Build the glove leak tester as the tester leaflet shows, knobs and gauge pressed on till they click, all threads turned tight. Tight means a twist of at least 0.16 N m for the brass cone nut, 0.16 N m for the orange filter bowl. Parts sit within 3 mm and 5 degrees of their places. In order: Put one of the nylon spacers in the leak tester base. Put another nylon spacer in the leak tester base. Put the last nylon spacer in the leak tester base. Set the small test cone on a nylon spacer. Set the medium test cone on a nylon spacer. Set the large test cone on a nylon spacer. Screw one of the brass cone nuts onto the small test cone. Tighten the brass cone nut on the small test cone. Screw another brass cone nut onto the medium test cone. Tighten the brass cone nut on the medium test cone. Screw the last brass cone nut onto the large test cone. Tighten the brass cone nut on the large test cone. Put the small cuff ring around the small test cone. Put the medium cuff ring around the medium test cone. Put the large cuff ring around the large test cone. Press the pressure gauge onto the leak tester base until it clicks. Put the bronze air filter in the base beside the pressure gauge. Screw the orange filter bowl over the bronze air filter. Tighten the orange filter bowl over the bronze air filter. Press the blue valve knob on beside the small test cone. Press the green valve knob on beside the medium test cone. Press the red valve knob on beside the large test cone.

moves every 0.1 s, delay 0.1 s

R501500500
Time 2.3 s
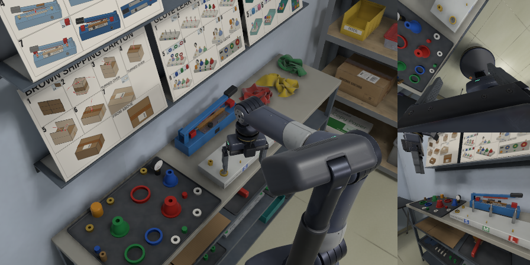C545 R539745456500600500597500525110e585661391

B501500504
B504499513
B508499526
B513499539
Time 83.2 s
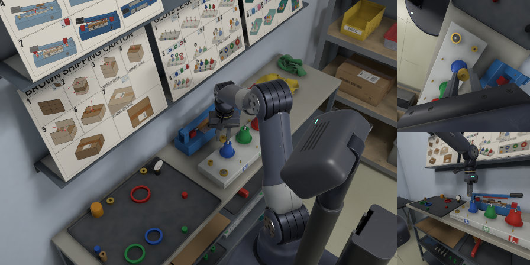C545 R528779519500600499400500493026e552674453

R508497506
R502498501500499500500
hold
R500500499
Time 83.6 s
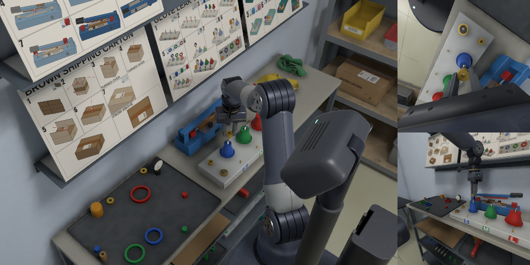C545 R532777523500600500401500490026e554674454

hold
hold
R500500499
R499500499
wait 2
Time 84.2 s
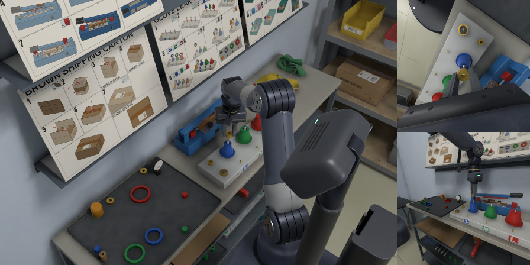C545 R532778523500600500401500490026e553674455

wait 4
R500506500
R500513500
R500515500
R500512500
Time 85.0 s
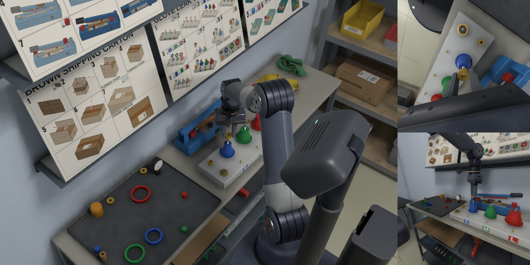C545 R532780523500600500401500490026e553675456

R500509500
R500507500
R500507499
R501506499
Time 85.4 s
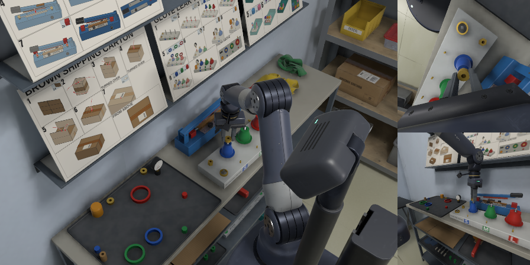C545 R531785523500600500401500490026e552677458

R501503500
hold
hold
R500502500500513500500
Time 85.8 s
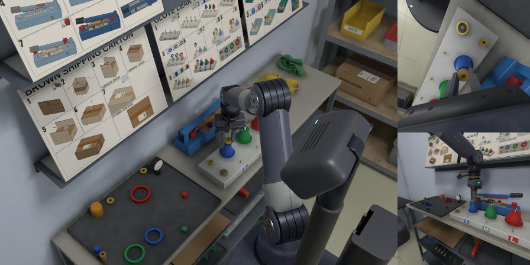C545 R532787523500600500401500490025e552677459

R500502500500528500500
R501502500500541500500
R501501500500550499500
R501501500500555499500
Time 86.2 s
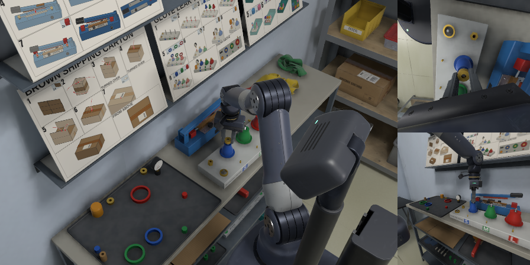C545 R532787523500600500407500536025e552677459

R501501500500555499500
R501501500500555499500
R501501499500556499500
R501501499500556499500
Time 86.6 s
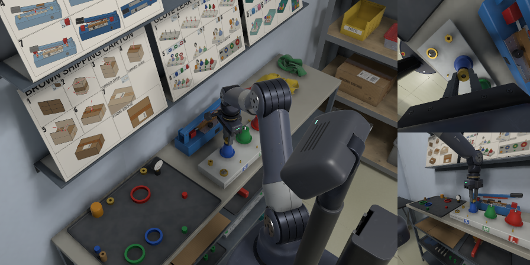C545 R532787523500600500453500589025e552677459

R501501499500556500500
R501501499500556500500
R501501499499556499500
R501501499499555500500
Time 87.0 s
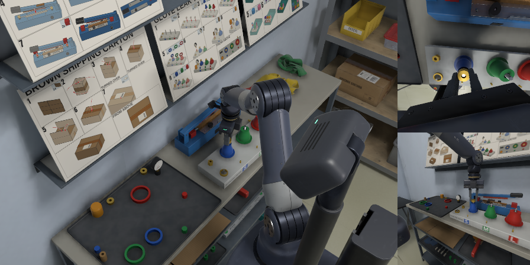C545 R532787523500600500545500589025e552677459

R501501499500555500500
R501501499500557500500
R501501499500556500500
R501501499500556500500
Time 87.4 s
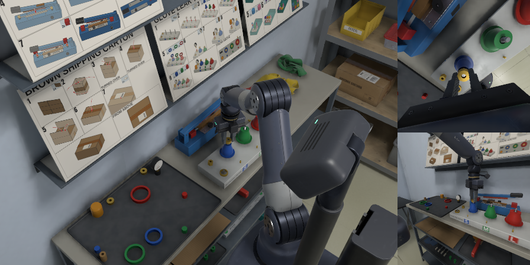C545 R532787523500600500593500538025e552677459

R501501499500556500500
R500501499500556500500
R500501499500555500500
R500501499500556500500
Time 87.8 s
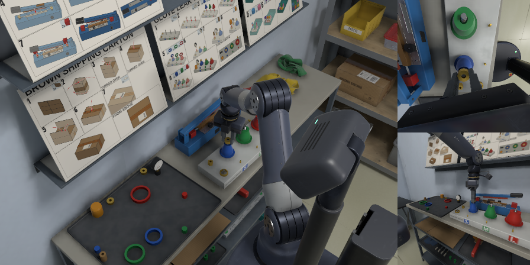C545 R531787523500600500585500448025e552677459

R500500499500557500500
R500500499500556500500
R500500499500555500500
R500500499500555500500
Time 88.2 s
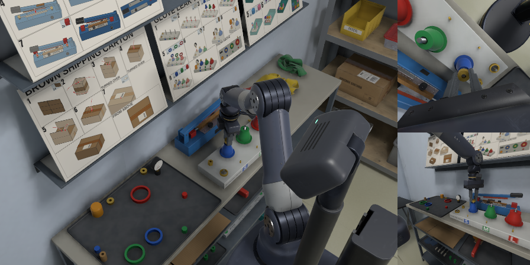C545 R531787523500600500517500401025e552677459

R500500499500554500500
R500500499500555500500
R500500500500554500500
R500500500500544500500
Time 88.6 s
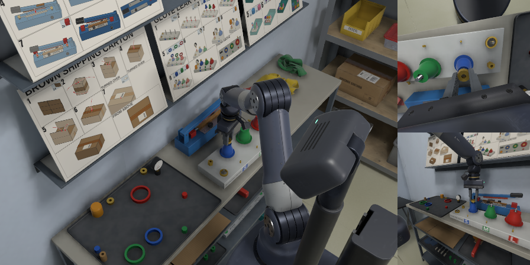C545 R531787523500600500447500415025e552677459

R500500500500535500500
R500500500500518500500
R500500500500506500514
hold
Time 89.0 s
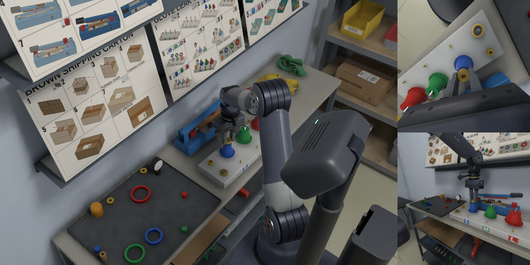C545 R531787523500600500412500452025e552677459

hold
hold
R501500499500497500500
R501500499500486500500
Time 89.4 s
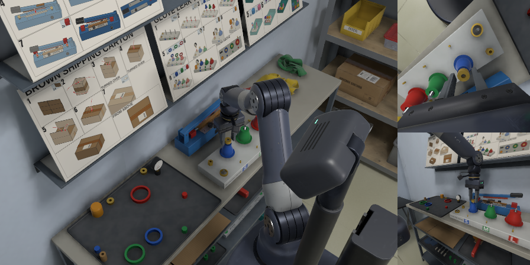C545 R531787523500600500412500453039e552677459

R500499499500473500500
R500499499500459500500
R501499500500449500500
R501500500500446500500
